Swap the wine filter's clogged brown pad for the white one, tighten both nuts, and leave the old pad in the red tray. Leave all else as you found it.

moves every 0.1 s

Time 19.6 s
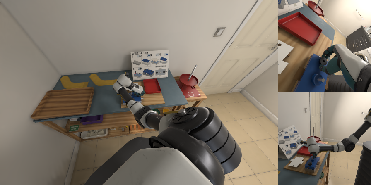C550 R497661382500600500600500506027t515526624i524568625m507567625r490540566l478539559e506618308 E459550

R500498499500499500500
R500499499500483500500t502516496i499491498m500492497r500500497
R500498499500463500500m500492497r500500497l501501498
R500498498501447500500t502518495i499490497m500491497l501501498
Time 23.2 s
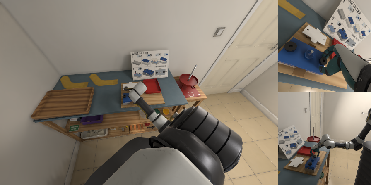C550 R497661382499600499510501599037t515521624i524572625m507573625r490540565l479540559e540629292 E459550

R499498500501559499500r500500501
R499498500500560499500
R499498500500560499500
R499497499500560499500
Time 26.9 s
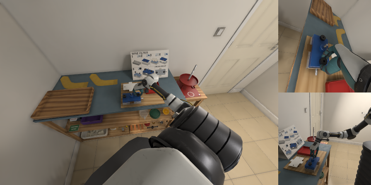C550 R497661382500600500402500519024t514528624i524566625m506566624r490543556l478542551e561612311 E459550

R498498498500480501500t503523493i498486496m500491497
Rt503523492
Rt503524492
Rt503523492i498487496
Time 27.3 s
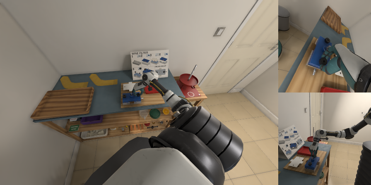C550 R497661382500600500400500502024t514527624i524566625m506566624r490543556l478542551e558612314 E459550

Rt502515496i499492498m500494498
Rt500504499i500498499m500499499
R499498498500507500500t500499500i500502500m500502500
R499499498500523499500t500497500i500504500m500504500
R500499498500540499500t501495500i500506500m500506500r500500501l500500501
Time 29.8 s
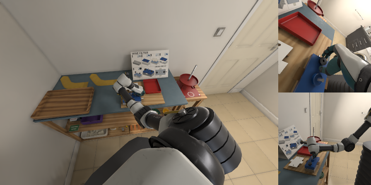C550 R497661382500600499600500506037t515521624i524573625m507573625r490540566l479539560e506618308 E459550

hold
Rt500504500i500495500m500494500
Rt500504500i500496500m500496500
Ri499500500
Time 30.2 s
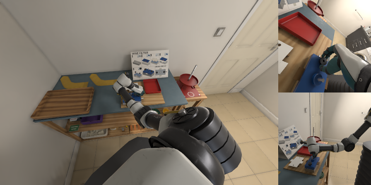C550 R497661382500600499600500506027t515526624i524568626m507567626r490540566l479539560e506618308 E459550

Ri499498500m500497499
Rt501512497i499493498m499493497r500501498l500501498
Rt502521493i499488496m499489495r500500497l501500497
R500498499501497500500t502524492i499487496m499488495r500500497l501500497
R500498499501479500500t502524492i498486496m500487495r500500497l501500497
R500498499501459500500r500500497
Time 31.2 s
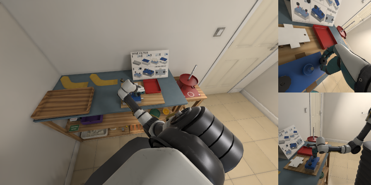C550 R497661382500600499564501577023t515528624i524567625m506565625r490540559l479540554e521628295 E459550

R499498499501442500500
R499498499501441500500t502521493i499489497m500489496l500501498
R499498499500441500500t501519494m501490496r499501499l500501499
R499498499500442500500t501517495i499490498m500491497
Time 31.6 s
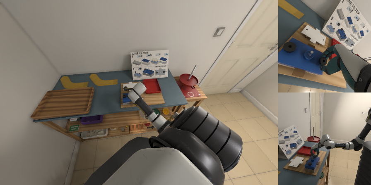C550 R497661383501600500493500600024t515527624i524567625m506565625r490541557l479541551e541629292 E459550

R498498499500443500500i498491498m500492497r500502499
R498498498500443501500t501515496i498492498
R499498498499446501500t501513496m500493497
R499498498499448501500t501513497i499493498
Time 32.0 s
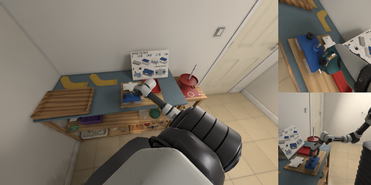C550 R497661382501600501427500569024t514527624i523567626m506566626r490543556l478541551e560619301 E459550

R499498498499449500500t501512497
R499498498499449500500t502517495i499491497m500491497
R499498498499456501500t502520494i499490497m500490496
R499498498499473501500t503521493i499489497
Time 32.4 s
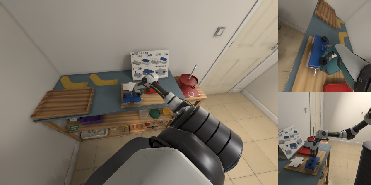C550 R497661382501600500401501511024t514527624i524566625m506565625r490543556l478541551e560612313 E459550

R499498497500489501500t503522493m500490496
hold
hold
R499498497500501500500t502519495i499491498m500491497
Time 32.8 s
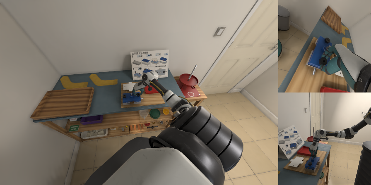C550 R497661382500600501400500501024t514527624i524566625m506565625r490543556l478541551e558612314 E459550

R499498498500505500500t501508498i499496499m500496499
R500498498500520500500t500499500i500501500m500501500
R500498498499537500500t500497500i500503500m500503500
R500498497500548500500t501496500i500505500m500505500
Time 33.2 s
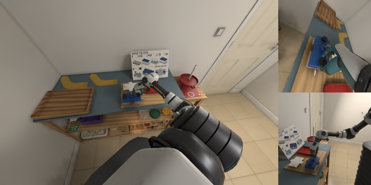C550 R497661382500600500403500524028t513525624i524568625m506567626r490543556l478541551e562613310 E459550

R499499498500550500500t501495500i500506500m500506500r500500503l500499502
R499499499501551500500t501497500i500504500m500506499r500499504l500498505
R499499500501554500500m500503499r500498507
R499499500501556500500m501500500
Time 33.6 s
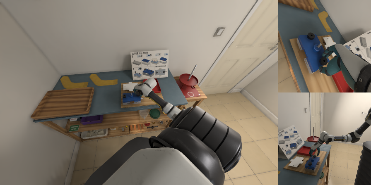C550 R497661382500600499438500579038t514521624i524573625m506574625r490541561l478539555e558621299 E459550

R499498500501558499500m500499500r499500503l501500502
R499498500500559499500r500500502
R499498499500559499500r500500502l500500502
R498499499500559499500l500500502
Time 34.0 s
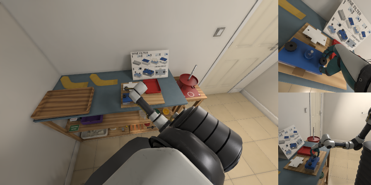C550 R497661382499600499508501600038t515520624i524573625m506573625r490541565l479539558e538630292 E459550

R498499499501559499500r500499501
R499498499500559499500
R499498499500559499500
R499497500500560499500
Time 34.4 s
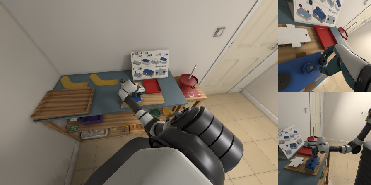C550 R497661382499600500575501567038t515520624i524573625m506573625r490540566l479539559e518627296 E459550

R499498500500560498500
R500497499500551498500
R500497498500531499500
R500497498500512500500
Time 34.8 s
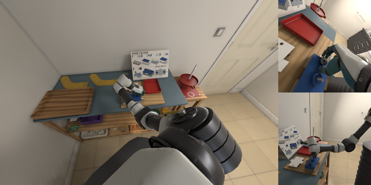C550 R497661382500600500600500508038t515520624i524573625m506573625r490540566l479539559e507619307 E459550

hold
hold
Rt500503500i500496500m500497500
Rt500504500i500495500m500496500
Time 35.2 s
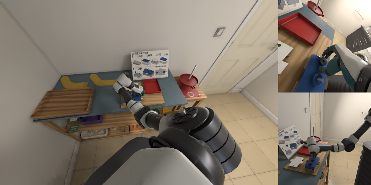C550 R497661382500600500600500506036t515521624i524572625m506572625r490540566l479539559e506618308 E459550

Rt500504500i500495500m500496500
Rt500504500i500495500m500496500
Rt500503500m500496500
Rt500504500i500499499
Rt501506499i499495499m500498499
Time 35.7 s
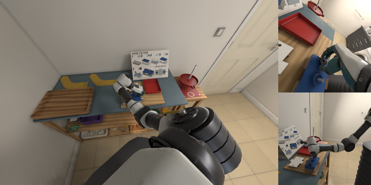C550 R497661382500600500600500506026t515526624i524567625m506567625r490540566l479539559e506618308 E459550

Rt502516496i498491498m500494498r500501498l500500498
R500498499500499500500t502524492i498486496m500490496r500500497l501500497
R500498499500483500500t502524492m500490496r500500497
R500498499500462500500t502524492i498485496m500488496r500500497l501501498
R500498498500447500500r500500497l500500498
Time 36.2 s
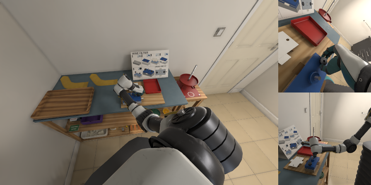C550 R497661382500600500594500535023t514528624i524566626m506566625r490540562l479540556e509622304 E459550

R500498498500442500500r500500497l500500498
R500498499500441500500t503522493i498487496m500490496r500500497l500500498
R500498499501441500500t502519495i498489497m500492497l500501498
R500498499501442500500t502516495i498490497m500493497r500501498l500501498
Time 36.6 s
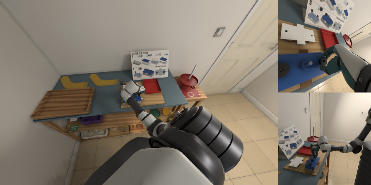C550 R497661383500600500543500590024t515527624i524566626m506566625r490540559l479540553e524629293 E459550

R500498498501442500500t501514497i498492498m500494498l500501498
R499498499500441500500t501512497m500495498r499501498
R499498499500441501500i499492498r499501499l500501499
R499498499499443501500t501511497
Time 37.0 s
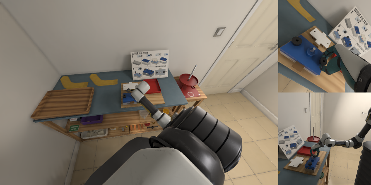C550 R497661383501600500468500595025t515527624i524566626m506566625r490541557l478541551e546628293 E459550

R499498498499444501500t501512497r500502499
R499498498499445501500
R499498498499447501500t501515496i499491497m500493497
R499498499499448501500t502515496
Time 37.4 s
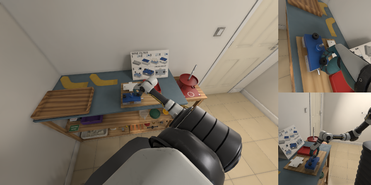C550 R496661382501600500414501551024t514527624i524565625m506566625r490543556l478542551e562617303 E459550

R500498499499450501500t503516495i498491497m500492497
R500497499500453501500t504519494i498490497m500492497
R499497498500469501500t504521494i498489497m499491497
Rt503524492i498487496m499489496
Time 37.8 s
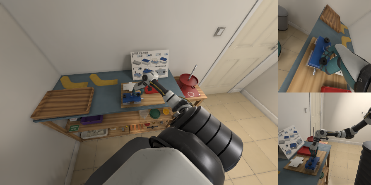C550 R497661382500600500400500503024t515527624i524565625m506565625r490543556l478542551e559612313 E459550

Rt502517495i498490497m500493497
R499497498500500500500t502519494m500493497
Rt503520494i499489497m500492497
Rt501510498i500495499m500496499
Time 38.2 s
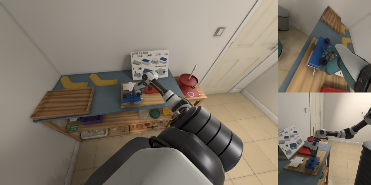C550 R496661382500600500400500502024t514527624i524565625m505566625r490543556l478542551e558612314 E459550

R499498498500501500500t500499500i500501500m501500500
R500498498500513500500t500498500i499503500m500502500
R500498498500531499500t500496500i500505500m500504500
R500498499500545499500t501496500i500506500m500506500r500499502l500499502
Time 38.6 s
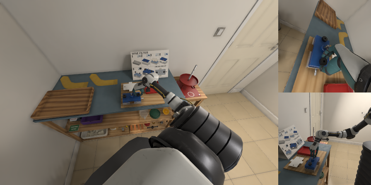C550 R497661382501600500403501525031t514523624i524569625m506569625r490543556l478542551e561612312 E459550

R500498499500550500500m500505500r500497504l500499503
R499499499501552500500r500498506l501498506
R499499499501553500500m501501500r500499503
R498499500501555500500r500500502l500500503
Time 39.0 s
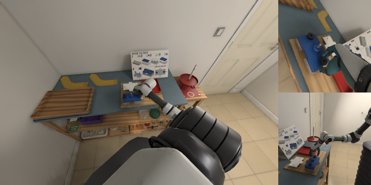C550 R497661382500600499439501580037t515520624i524573625m506573625r490540562l479540557e559620300 E459550

R499498500501557500500r500500502l500500502
R499498500501559499500
R500498500501559499500r500500502
R499498500501559499500r500500502l500500501
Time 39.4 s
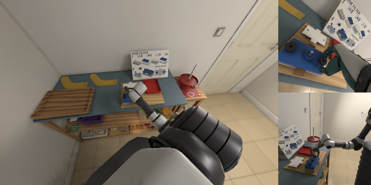C550 R497661382499600499510501599038t515520624i524573625m507573625r490540564l478540558e540629292 E459550

R499499500500559499500r500500502
R499498499500560498500r500500502
R499498499500559498500t500501500
R499498499500559498500
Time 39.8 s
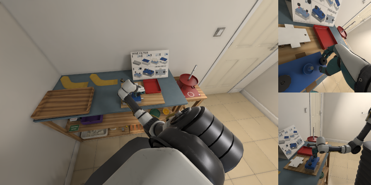C550 R497661382499600499576501565037t515521624i524573625m507573625r490540566l478540559e519628296 E459550

R499498500500559499500
R500497500501557499500
R500496499500540499500
hold
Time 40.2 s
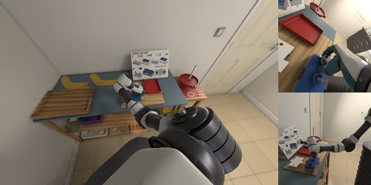C550 R497661382500600500600500507037t515521624i524573625m507573625r490540566l478540559e507619307 E459550

hold
hold
hold
Rt500505500i500495500m500496500
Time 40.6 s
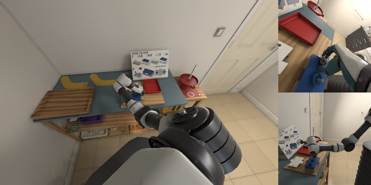C550 R497661382500600500600500506036t515521624i524572625m507573625r490540566l478540559e506618308 E459550

hold
Rt500505500i500495500m500496500
Rt500504500i500496500m500496500
Rt500502500i500498500m500499500
Rt501509498i499495499m499497499r500500498l501500499
Rt501516495i499492497m499494497r500500497l501500497
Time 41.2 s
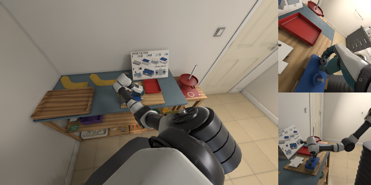C550 R497661382500600500600500506027t515526625i524567626m506568625r490540566l478540559e506618308 E459550

Rt502519494i498491497m500493497r500500497
R500499498501491500500t501520494i498489497m500492497r500500497l501500498
R500499498501471500500r500500497l500500498
R501499498500452500500r500500497l500500498
